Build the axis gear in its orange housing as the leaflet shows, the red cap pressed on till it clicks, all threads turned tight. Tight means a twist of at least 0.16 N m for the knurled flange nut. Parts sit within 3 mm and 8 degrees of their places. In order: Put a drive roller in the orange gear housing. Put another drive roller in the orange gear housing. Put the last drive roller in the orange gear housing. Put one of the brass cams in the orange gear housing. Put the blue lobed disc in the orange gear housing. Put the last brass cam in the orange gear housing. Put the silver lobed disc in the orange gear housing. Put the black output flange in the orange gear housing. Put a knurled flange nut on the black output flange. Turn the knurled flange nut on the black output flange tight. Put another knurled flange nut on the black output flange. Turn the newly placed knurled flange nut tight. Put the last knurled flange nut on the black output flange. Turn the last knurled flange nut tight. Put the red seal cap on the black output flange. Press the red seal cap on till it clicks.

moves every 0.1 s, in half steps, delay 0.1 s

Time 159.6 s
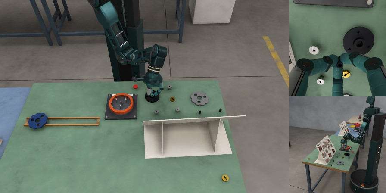C551 R495736451501600501547499588006t500492652i512507652m489506651e460712503

R371492468500512503500i490495495m509497496
R373492475500512503500i490495495m509497496
R385500482499510501500i490495495m509497496
R405512488499508501500i490495495m509497496
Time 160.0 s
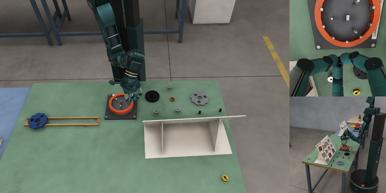C551 R468734443500600501555499584006t500492652i512507652m489506652e448714503

R442526490i490495495m509497496
R476532496m509497495
R497522500m509497495
Rm509497495
